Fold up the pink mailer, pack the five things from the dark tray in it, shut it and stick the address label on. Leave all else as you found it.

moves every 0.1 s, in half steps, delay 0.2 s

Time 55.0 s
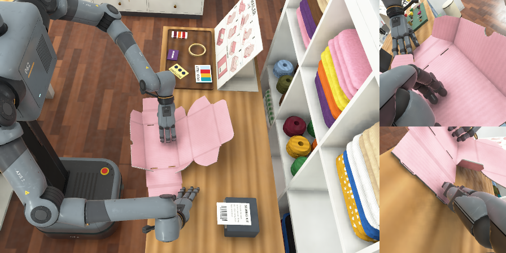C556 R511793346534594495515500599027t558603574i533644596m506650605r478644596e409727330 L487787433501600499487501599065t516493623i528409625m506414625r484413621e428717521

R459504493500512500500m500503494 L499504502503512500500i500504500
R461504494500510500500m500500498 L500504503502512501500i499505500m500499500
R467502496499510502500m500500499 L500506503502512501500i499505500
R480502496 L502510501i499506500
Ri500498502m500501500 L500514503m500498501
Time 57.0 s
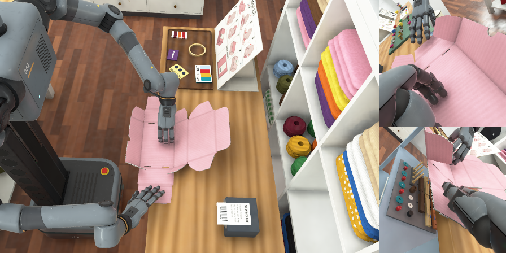C556 R470793348532594509544477587028t558603574i533642597m506653602r478644596e366730327 L487787432501600498500502600062t517492623i527414625m506414625r484413621e431716519

R401524523529518503500
R409532526529518503500
R425546529528518500500
R466570529525514495500
R510580526521508494500
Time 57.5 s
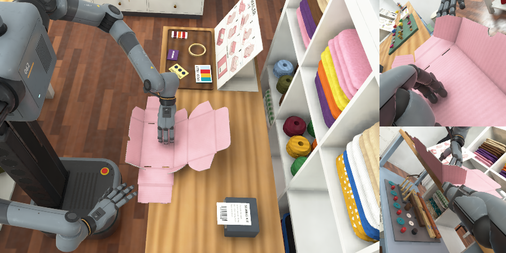C556 R444801355534590529558456569028t558603574i533642596m506653602r478644596e341728339 L487787432501600498500502600063t517492623i527414625m506412625r484413621e431716519

R551550510 Li499506499m500500501
R566510495503500500500 L502514507
R542470493 L502514507m500501501
R515446497499498502500 Lt499501500i500502500
R518442494497486503500r500499501 Li500500501m500502501
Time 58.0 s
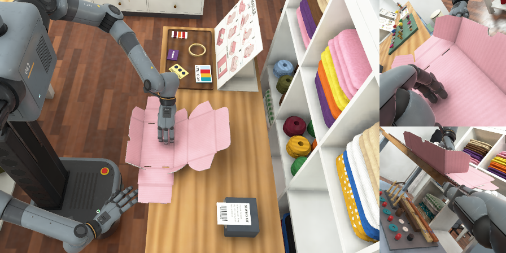C556 R451812358539584538559446560028t558603574i533642596m506653602r478644597e350736346 L487787432501600498500502600061t517492623i527418624m506411624r484413621e431716519

R532448490496474502500r500500501 Li500498501
R545454493495470503500m500502498 Lm500504500
R548458501493468505500m500502497 Li500497500
R552462512492466506500 Li500495500m500504500
R552468522491468505500i500499501r500500499
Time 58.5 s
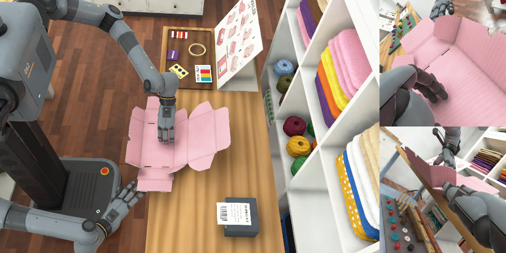C556 R458797357529587541548450572027t558603574i533642596m506652603r478644597e354733337 L487787432502600499500501600061t516493623i527419625m506412625r484413621e431715519

R545472537487476507500m500503497 Li501494500m500504500
R535476549480484509500i500499502m500502498r500500499 Li501493500
R522480559476492511500m500501499 Li501491501
R509482564471496513500m500498502 Li501491501
R503490567469500513500i500500499m500498503 Li501491500
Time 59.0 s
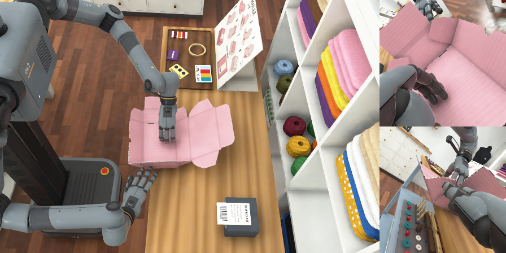C556 R468789365515593534532463587030t558603574i533642597m506658595r478644597e371732328 L488787433502600499499501600060t516493623i527418624m506415624r484413621e431715519

R500492551470504512500m500496505 Li501491500m500498500
R490488497488508506500m500495506 Li501490500
R475486441504514498500m500497504
R452492420507520498500i500501499 Li501490500m500499500
R433496430504524498500i500501499
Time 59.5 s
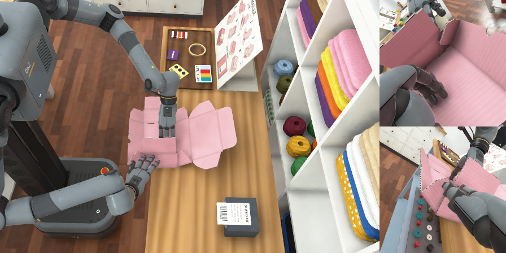C556 R467785372508598517537481591028t558603574i533642596m506654600r478644597e373730325 L488787434501600499499501600062t516493623i527416625m506415624r484413621e431715519

R421488461501520498500i500501500 Li501490499
R413478496501514498500i500500501
R419472527503512500500 Li500496499
R437472549500514503500 Li500497500
R475474572495520506500e457500537 Li500498500
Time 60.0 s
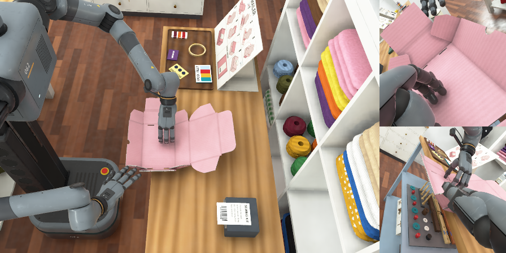C556 R447780362514597519551477583028t558603574i533643596m506653602r478644597e347721325 L487788433501600499500501600065t516493623i528410624m506414624r484413621e431715519

R503478585492524509500e484530549 Li500500501
R516482569492518506500 Li500500501
R514486550495512503500 Li500501500m500499501
R510490539497510503500 Li500502500
R509492536497510503500e499536561 Li500503500
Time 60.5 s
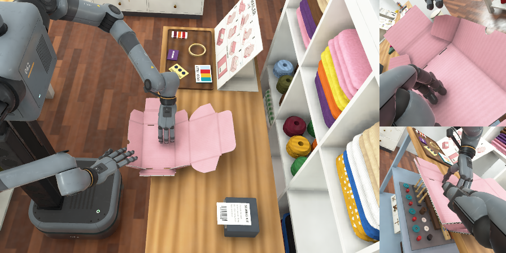C556 R442774380511599512566483574028t558603574i533643597m506653602r478644597e337722336 L487787433501600499500501600065t516493623i528409625m506414624r484413621e431715519

R508492538495510503500e492552630 Li500504500
R512488551493514505500e498550661
R515484567494518508500e513532601 Li500504500m500497501
R515484564495516506500e520520532
R509492533496508502500e513510503 Li499506501m500497501
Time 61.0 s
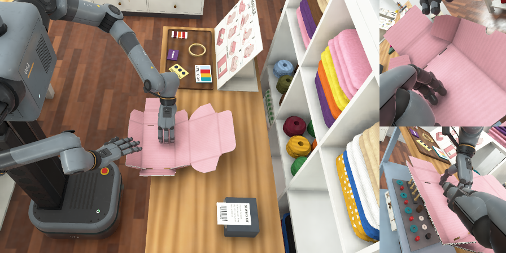C556 R444772390509599508574488567028t558603574i533643597m506653602r478644597e336733361 L487787433502600499500501600064t516493623i527411624m506415624r484413621e431715519

R504498508e504502498
R502500501500500500500 Li499506501
hold
Li499506500m500497501
Lm500497501
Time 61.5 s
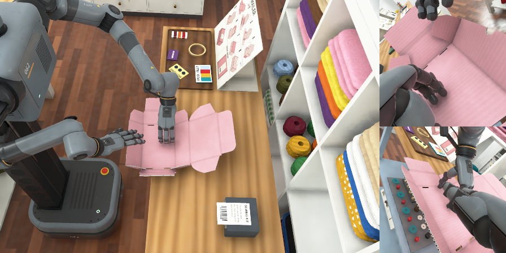C556 R446769399507600504579492561028t558603574i533643597m506653602r478644597e339735365 L487787433502600499499501600064t516493623i527412625m506414625r484413621e431716519

Li499507500
R501500498
Lm500496501
Li499507500
R502500501
Lm500495501
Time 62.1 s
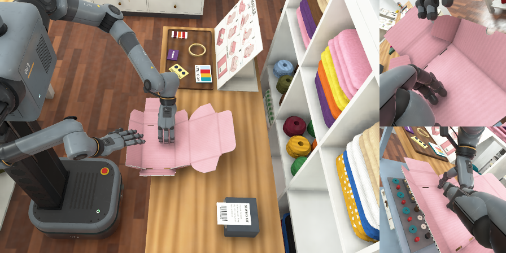C556 R446769398507600504579492561028t558603574i533643597m506653602r478644597e339735365 L487787433502600498499502600063t516493623i527413625m506415625r484413621e431716519

R503500500 Li499507500
Rt505497502i500497503m500499501
Rt520476515i499488512m500491508r500497504
Rt519447533i497477520m500479516r501487513
Rt492421545i496470522m500466519r502480517 Lm500495500
Rt448411535m500468513r503469519
Rt445435517i498486507m500479507
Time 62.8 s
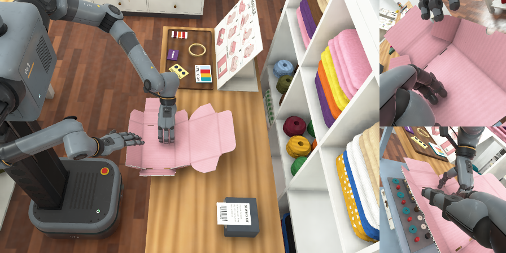C556 R446769398507600504579492561047t579568597i531626613m506637614r479636606e339735365 L487787433502600498499502600063t516493623i527414625m506414625r484413621e431716519

Rt463464501m500489502r501485506
Rt487485496
Rt491494498m500497500 Lm500499501
hold
Lm500500501
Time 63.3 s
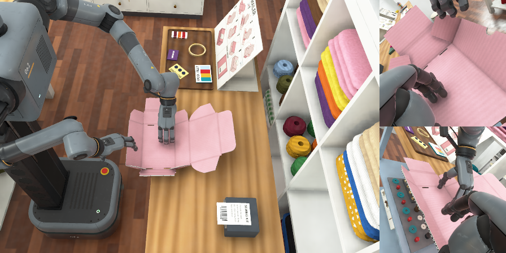C556 R446769398507600504579492561096t523489623i529607623m506608624r482608621e339736365 L487787432501600498499502600064t516493623i527414625m506411624r484413621e431716519

hold
R507498503500508500500t500503501i500498501m500499500r500497500e502502501 Lm500501500
R515496510500520503500t500512503i500493502m500496501e508504506
R523494513500528503500t500504501i500496501m500495500r500496500e514508511
R524494515499530502500t500506501i500496501m500495500r500497500e516510513 Li500505500m500502500
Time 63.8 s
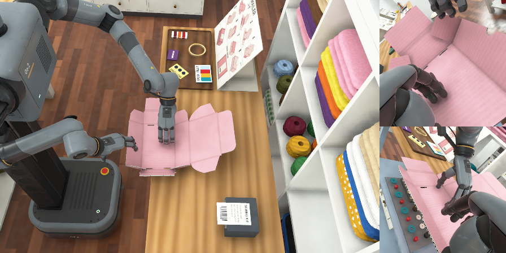C556 R447769399507600504581492558096t517489622i529605624m506607624r482605621e339736365 L487787432502600498499502600064t516493623i527415625m506412625r484413621e431716519

R524494515499530502500t500513502i500493502m500493500r500495500e518512512 Lm500502501
R524492515499530502500t500501500i500498500m500497500e521512512 Li500504500
R523494513500530503500t500499500m500499500r500495500e523512513
R523494513500530503500t500510500i500495500m500497500e527514511 Lm500503500
R523496513499530502500t500501499i500499499m500495500r500496500e528514510 Li500503500
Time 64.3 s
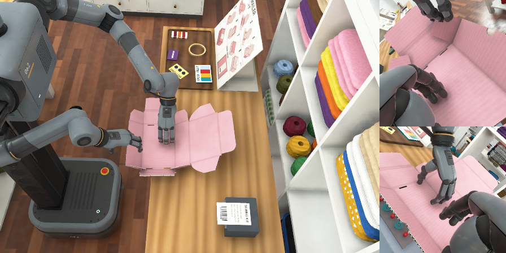C556 R453767403506600502594494532081t517500625i528597626m506599625r483599621e344739369 L487787432502600498500502600063t516493623i527415625m506412625r484413621e431716519

R521500512499530502500t500499499i500497499r500497500e528512507
R517514511499526502500t500496499i500498499m500497500r500497500e525510497
R514536509499518502500t500506500i500497501m500498500e521506484 Lm500504500
R508556506499510502500t500500499i500499500m500499500e518504458
R502574504t500499500e512498448 Li500502500
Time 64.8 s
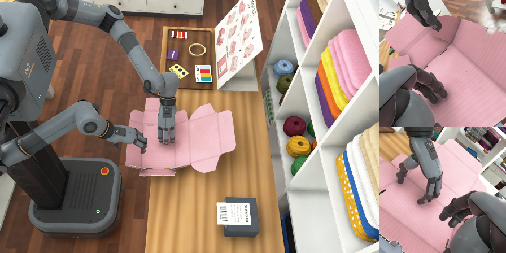C556 R458768406504600500600496506076t517501624i528593625m506594625r483594621e351742370 L487787432502600498500502600063t516493623i527415624m506412625r484413621e431716519

R502576501e504498467 Li500502501
R510562500 Lm500503501
R522534502
R532500502e531510497
R540480502e548512482 Lm500501500
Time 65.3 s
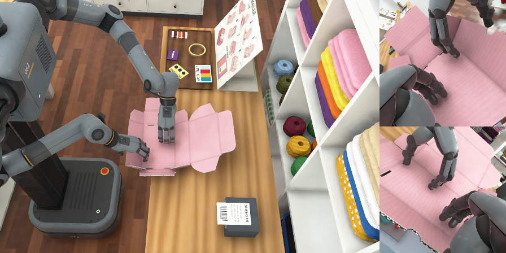C556 R459785406504600500600496503075t517501624i528592625m506593625r483593621e355742362 L487787433502600499499501600062t516493623i527414625m506415625r484413621e431716519

R544474500e555510480
R548478501t500501500e552510493 Li500502500
R551488500t500504500 Lm500501500
R543508501t500507501 Lm500499500
R526530500t500508501 Li500502500
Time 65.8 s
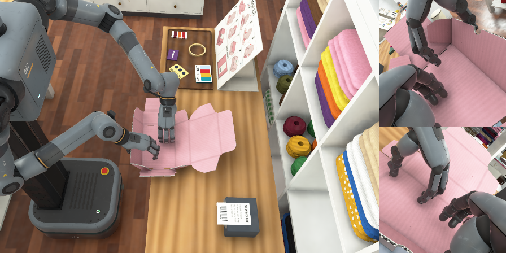C556 R470780406504600500600496503081t517495623i528592625m506593625r483593621e367745360 L487787433502600499499501600062t516493623i527414625m506415625r484413621e431715519

R511542499t500507501
R506546499t500507501
R506538499 Lm500499500
R504524501t501504501
hold
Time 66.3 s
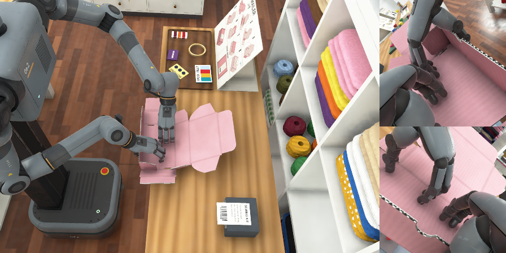C556 R475787407505600500600495503074t516502623i528592625m506592624r483593621e371746361 L487787433502600499499501600063t516493623i527414625m506415625r484413621e431716519

Rt501501500 Lm500499500
Rm500502501
R501518498501500506500 L499508504
Rt500499500m500503502 L499494504m500499500
R500518500 L500482503i500503500
L503470500i500500499
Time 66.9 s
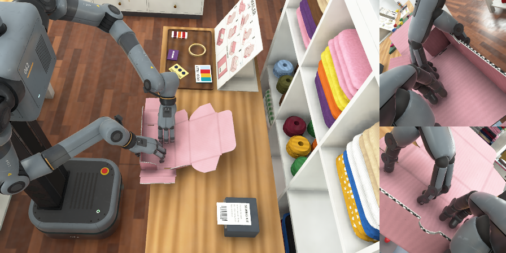C556 R475787407506600500600494503072t517503624i528592625m506591623r483593621e370746361 L487787433502600499499501600063t516493623i527414625m506414625r484413621e431715519

Rm500504502 L501474508497488507500t500494500i500504500m500505500r500505500
Rt500500501 L500484528488466518500i500505500
Rm500505502 L497490544481452526500t500494500i499506500m500505500r500505500
L496492549480448530500t500495500i500505500m500505500r500505500
Rt500501500m500505502 L495492547480446530500i500505500m500505500r500505500
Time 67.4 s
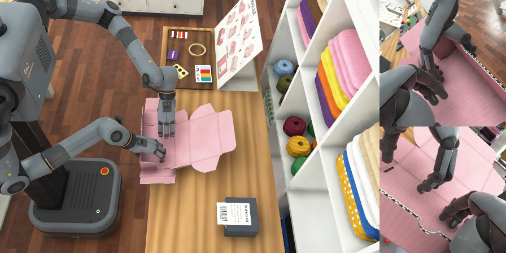C556 R475787407507600500600493503074t517501624i528592625m506591624r483593621e370746361 L486781436496600496488503599055t516489623i527419625m506417625r484417621e429714524

Rt500499500i500499500m500502501r500498500 L495492547480446530500t500496500i500505500m500505500r500505500
Rt500504500i500496500m500499500r501492500 L492494551477446528500t500496500i500505500m500505500r500505500e443490544
Rt500509501i500493501m500497500 L490496551474448523500t500496500i500505500m500505500r500505500
L484496551469448519500t500496500i500505500m500505500r500505500
Rt500504501i500498501m500498501r500499500 L478498549466450513500t500496500i500505500m500505500r500505500
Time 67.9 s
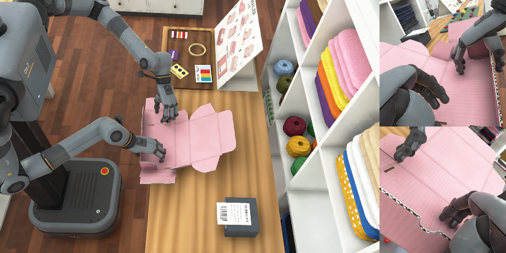C556 R475787407507600500600493503074t517500624i528591625m506591624r484590621e370746361 L483778448477593470439511579041t516483623i526427625m506424625r485424621e414713536

Rt500499500i500499500m500499501 L477500551463450511500t500496500i500505500m500505500r500505500
Rt500497500i500501500m500500501 L475500549463450511500t500496500i500505500m500505500r500505500
L468502546467450509500t500496500i500505500m500505500r500505500
Rt500498500 L456504542474452507500t500496500i500505500m500505500r500505500e412482516
Rt501500500i500499500 L444504527481458505500t500496500i500505500m500505500r500505500e394504497
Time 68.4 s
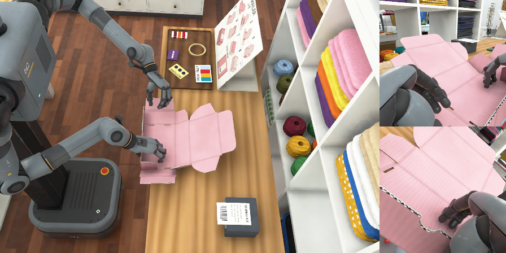C556 R475787407507600500600493503069t517504625i527589625m506590624r484586621e370746361 L477776462489574434408519535027t517477623i525435625m506432625r486432621e391711545

Rt501505500i500498500m500498501 L437504508489470501500t500496500i500505500m500505500r500505500e367542461
Rt500507500i500497500 L433506494496478499500t500495500i500505500m500505500r500505500e358552436
Rt500504500 L438510481501484498500t500495500i500505500m500505500r500505500e378546424
Rm500497501r500498500 L451516452t500495500i499505500m500505500r500505500e412546418
Rt500499500i500498500 L478518438t500495500i500505500m500505500r500505500
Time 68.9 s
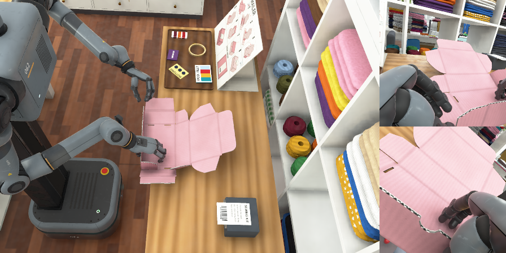C556 R475787407507600500600493503067t517506625i527589625m506590624r484586621e370746361 L462776468512563423402518499013t517471624i524442625m506440625r486440621e360716540

Rt500498500i500499500m500498501 L517516444t500495500m500505500r500505500
Rt500497500 L547512464t500495500m500504500
L561506485t500495500
Rt500498500i500500499 L562502491t500495500
Rm500499501 L558500480t500498499i500502499
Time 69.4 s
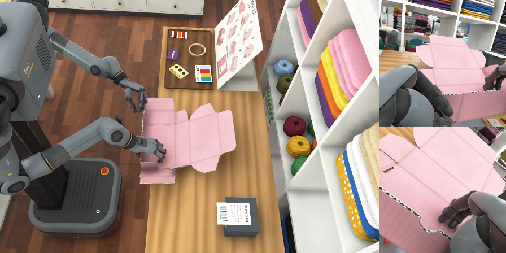C556 R475787407507600500600493503069t517504624i527588625m506590624r484584621e371746361 L460779456515563424402519496000t517464624i524449625m506449625r487448621e351729522

L547500461t502487495i499508496m500503498
Ri500501501 L531500446t501490497i500504499m500502499
Rt500499500 L514500439t501496499i500501500m500500499
L494500438i500501499
L490500468i500502499
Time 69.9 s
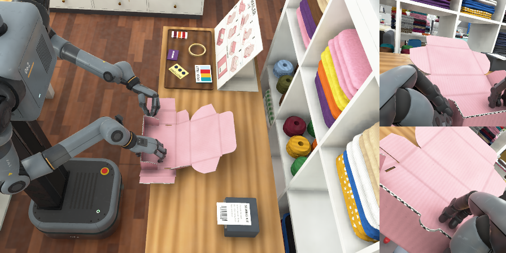C556 R476787407507600500600493503071t517501624i527588624m506590624r484584621e370746361 L473779450515563424402519497000t516460623i524451624m506450624r487448621e360738512

Rt500505500i500498500m500497501 L504502524t502498499i500502499m500501500
Rt501509500i500496500m500495500 L513498570
Rt501510500 L511484591i500502499
Rt501504500 L509468590498500506500
Rt501500500i500499500r500499500 L518456579493500512500
